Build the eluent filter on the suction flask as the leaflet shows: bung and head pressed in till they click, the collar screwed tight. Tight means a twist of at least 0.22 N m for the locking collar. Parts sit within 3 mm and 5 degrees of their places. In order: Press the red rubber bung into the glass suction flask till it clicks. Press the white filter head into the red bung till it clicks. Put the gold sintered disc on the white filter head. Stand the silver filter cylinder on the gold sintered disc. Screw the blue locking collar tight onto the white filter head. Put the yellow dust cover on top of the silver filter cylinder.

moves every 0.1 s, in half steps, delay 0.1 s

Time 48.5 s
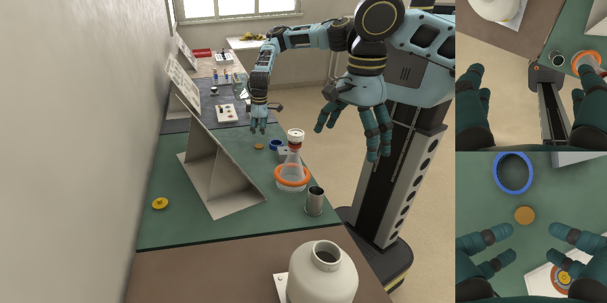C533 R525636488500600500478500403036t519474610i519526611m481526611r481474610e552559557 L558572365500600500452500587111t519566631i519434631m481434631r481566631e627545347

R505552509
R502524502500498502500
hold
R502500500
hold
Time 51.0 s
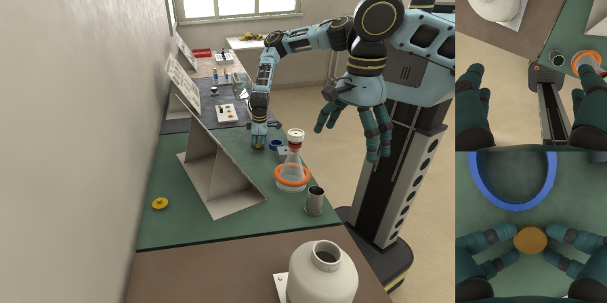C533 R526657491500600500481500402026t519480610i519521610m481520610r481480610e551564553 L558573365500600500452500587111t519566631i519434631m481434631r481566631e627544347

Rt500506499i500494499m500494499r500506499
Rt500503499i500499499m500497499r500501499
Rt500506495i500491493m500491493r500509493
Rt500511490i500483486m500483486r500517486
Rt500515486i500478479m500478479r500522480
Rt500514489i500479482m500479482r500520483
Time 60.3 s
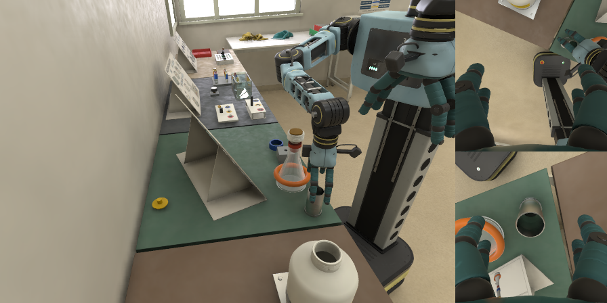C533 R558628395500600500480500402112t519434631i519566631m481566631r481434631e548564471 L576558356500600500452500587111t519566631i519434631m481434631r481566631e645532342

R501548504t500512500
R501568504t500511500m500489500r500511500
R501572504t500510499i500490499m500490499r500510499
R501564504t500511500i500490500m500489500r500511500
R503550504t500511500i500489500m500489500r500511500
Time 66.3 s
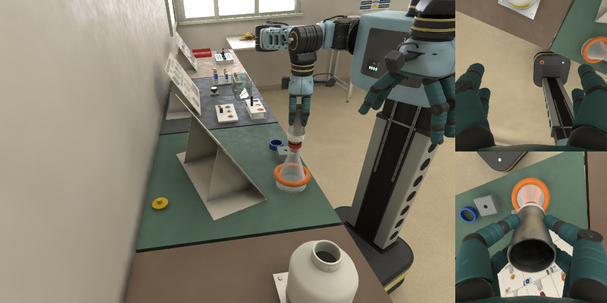C533 R548592429500600499480499402028t520479630i519523631m481522631r481479631e534548505 L576558357500600500452500587111t519566631i519434631m481434631r481566631e645532342

Rt499476501i500522500m500523500r500476500
R501484504t499480501m500520500
R503456504t499489501i500512500m500512500r500487500
R503430504500498500500t499498500r500496500
R503410504500494500500e505452491
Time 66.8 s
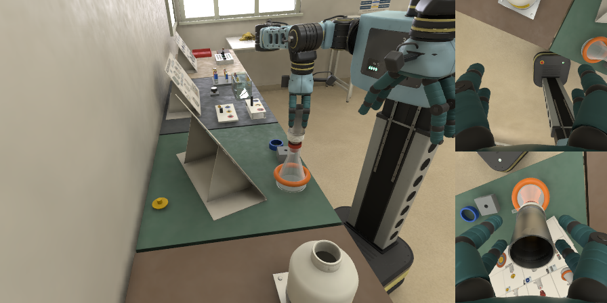C533 R548590429500600499480499402070t519456631i519543631m481543631r481456631e534547505 L576558356500600500452500587111t519566631i519434631m481434631r481566631e645532342

R501410522500486500500r500501500e506442511
R497418553500474500500e504448544
R496440585500462500500e505460578
R494466612500456500500e509474604
R492490626502452500500e513496619 L501498506
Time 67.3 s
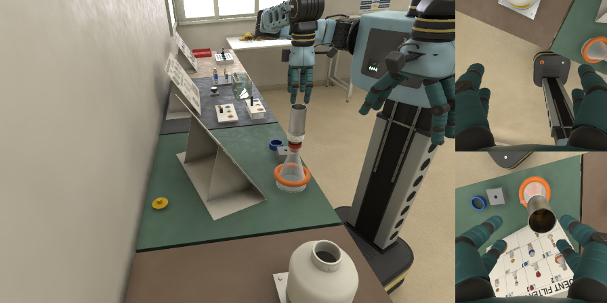C533 R547574434500600499490499401070t518457631i519543631m481543631r481457631e535537510 L576558356500600500452500587111t519566631i519434631m481434631r481566631e645532342

R493508632502452500500
R494524630502452500500
R494536626504452499500
R495552620504452499500
R496568612504452499500
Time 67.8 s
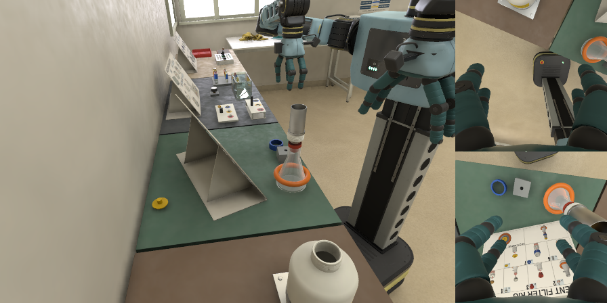C533 R545575462500600498527498404070t518457631i519543631m481543631r481457631e540540537 L576558357500600500452500587111t519566631i519434631m481434631r481566631e645532342

R496584600502452500500
R498598585502452500500
R498608571502452502500
R500616557502452502500
R501620546502452502500
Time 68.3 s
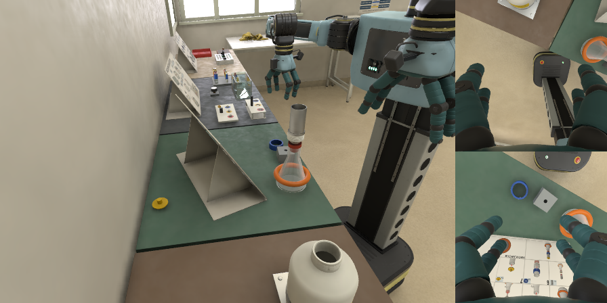C533 R544592482501600499558498419070t518457631i519543631m481543631r481457631e552548558 L576558357500600500452500587111t519566631i519434631m481434631r481566631e645532342

R501622536502452502500
R502624530502452502500
R501626524500452502500
R503628518500452502500
R502628512500452502500
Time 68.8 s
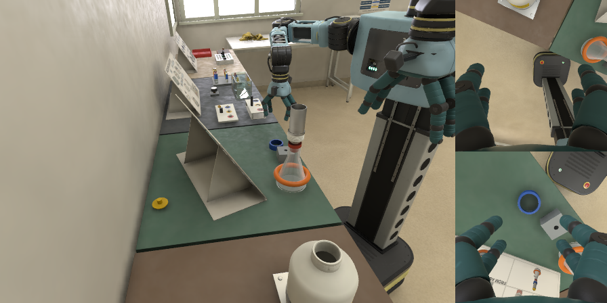C533 R544616489501600500581499441070t518457631i519543631m481543631r481457631e559552563 L576558357500600500452500587111t519566631i519434631m481434631r481566631e645532342

R503616508500456502500
R503598504498462502500
R504568501498474500500
R502538502
hold
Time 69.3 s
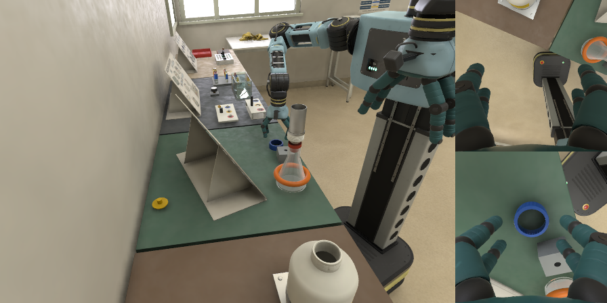C533 R544641491501600500596499471070t518457631i519543631m481543631r481457631e556558561 L576558357500600500452500588111t519566631i519434631m481434631r481566631e645532342

R502504500500498502500
hold
hold
hold
hold
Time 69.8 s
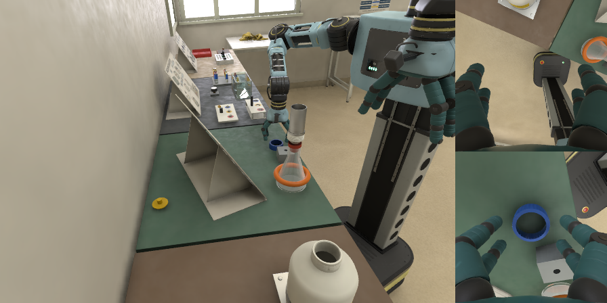C533 R544643491500600500596500473070t518457631i519543631m481543631r481457631e556558560 L576558357500600500452500587111t519566631i519434631m481434631r481566631e645532342

hold
R502498500
R502498498
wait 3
R500516500
R500532500
